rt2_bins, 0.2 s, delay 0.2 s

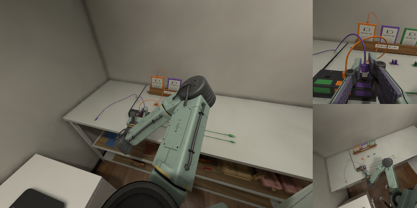R 700 -115 85, 82 -57 -10, -56 -82 10, 15. Base. Head -20 41. Camera 235 -29 544, 71 -26 -66, -34 -94 0

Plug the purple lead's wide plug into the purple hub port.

0 128 128 128 128 128 128 255 128 128 128 128 128
